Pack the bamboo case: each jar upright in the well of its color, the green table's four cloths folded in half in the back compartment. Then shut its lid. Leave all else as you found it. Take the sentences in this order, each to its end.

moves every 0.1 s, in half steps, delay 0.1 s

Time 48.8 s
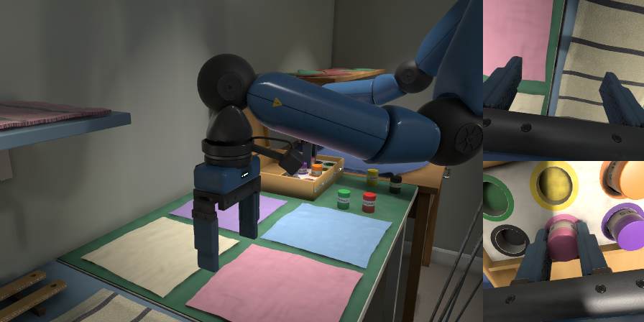C516 R560594561500600500449500414033e620516510 L498569369500600500448500414094e575528380

hold
R502500499500500500511
R502500499
hold
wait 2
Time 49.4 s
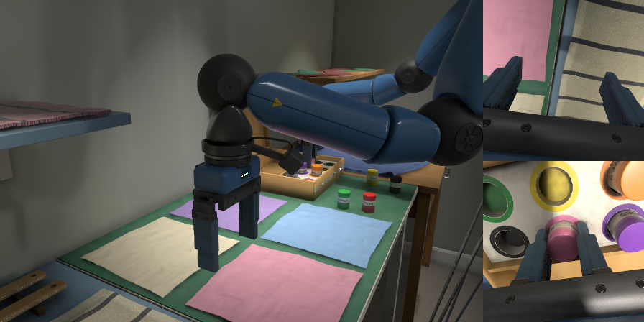C516 R560595561500600500449500414037e619516510 L498569369500600500448500414094e575528380

hold
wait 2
R500494500
R500488500
R502480499
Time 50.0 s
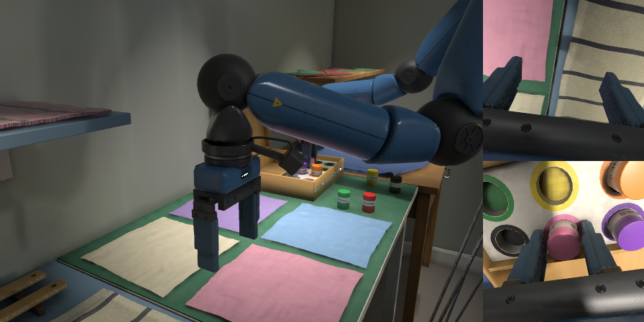C516 R560594561500600500449500414044e620516510 L498569369500600500448500414094e575528380

R503474498
R510466494
R522464489
R536468483
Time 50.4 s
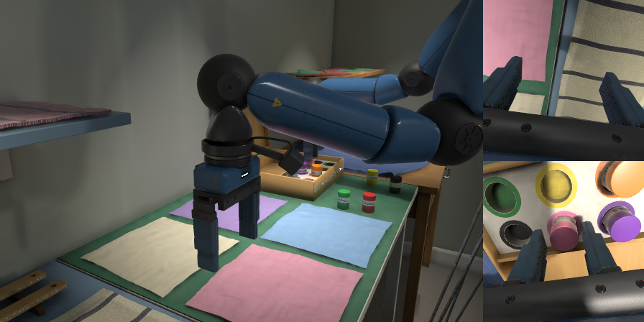C516 R562587560500600500449500414044e622518508 L498569369500600500448500414094e575528380

R550478474
R563488469
R572496464
R577500461
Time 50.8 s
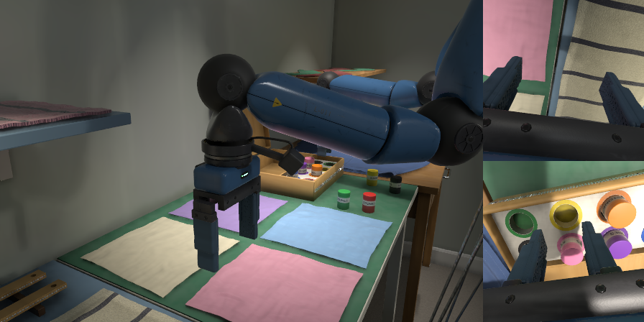C516 R573583554499600501449500414044e631525501 L498569369500600500448500414094e575528380

R577502461
R577502461
R577502461
R577502461
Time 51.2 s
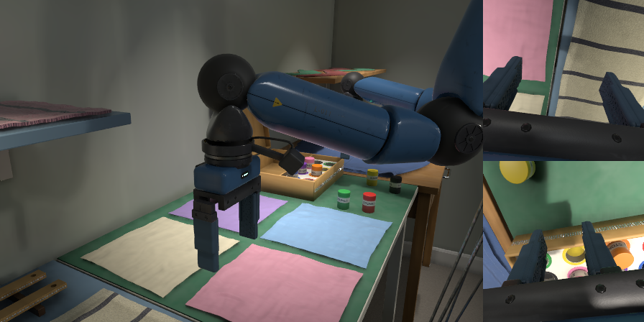C516 R591583545499600500449500414044e646531490 L498569369500600500448500414094e575528380

R576504463
R576504463499500498500
R575502462
R570506462
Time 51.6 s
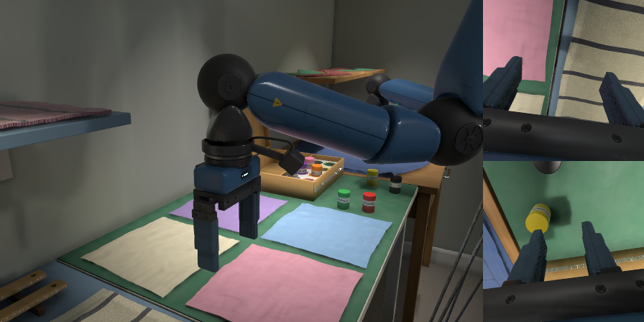C516 R607584537500600500449500414044e658533478 L498569369500600500448500414094e575528380

R564514466
R552524473
R540530481
R525534487
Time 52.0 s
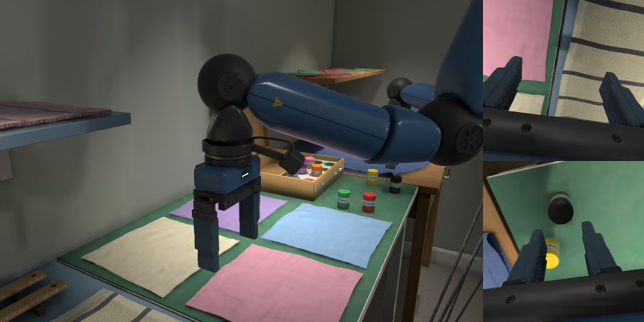C516 R620588530500600500449500414044e667532466 L498569369500600500448500414094e575528380

R513538494
R504538500
R502538499
R500532500
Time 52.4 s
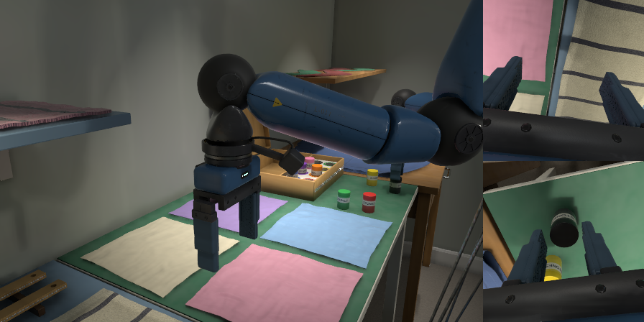C516 R623596529500600500449500414044e669532463 L498569369500600500448500414094e575528380

R500526500
R500518500
R500510500
hold
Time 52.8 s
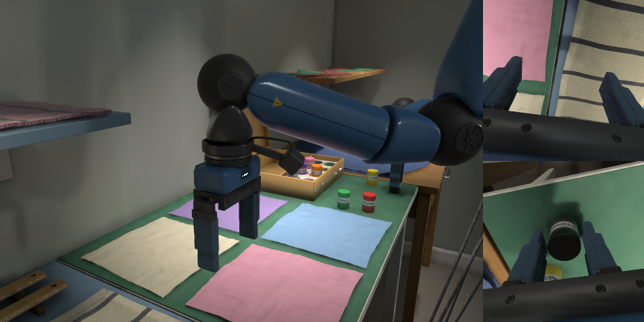C516 R623601528500600500449500414044e668532463 L498569369500600500448500414094e575528380

hold
R500500500
hold
R500500500500500500497
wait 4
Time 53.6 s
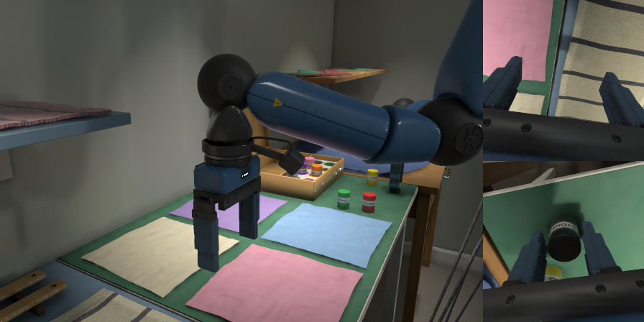C516 R623602529500600500449500414041e668532464 L498569369500600500448500414094e575528380

R500500500500500500497
hold
R500500500500500500497
hold
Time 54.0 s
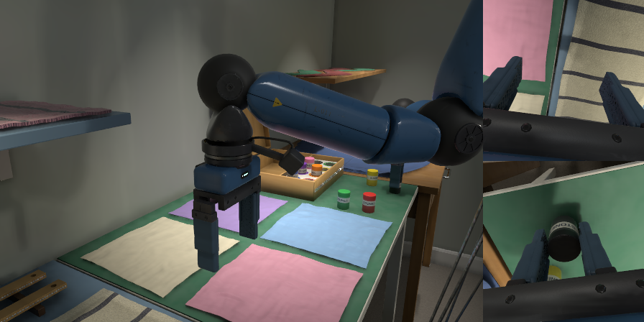C516 R623602529500600500449500414035e668532464 L498569369500600500448500414094e575528380

R500498500500500500497
hold
R500500500500500500497
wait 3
R500498500500500500497
hold
hold
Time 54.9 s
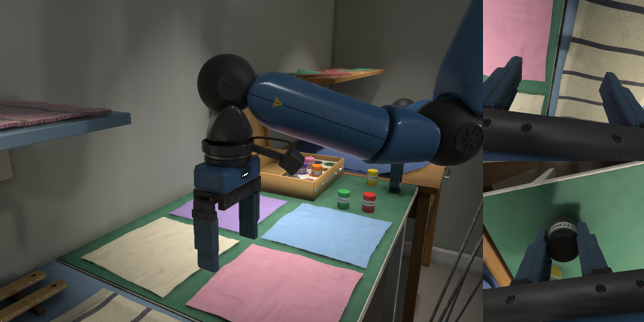C516 R623602529500600500449500414033e668532464 L498569369500600500448500414094e575528380

hold
R502492499
R502482499
R500468500
R498454501
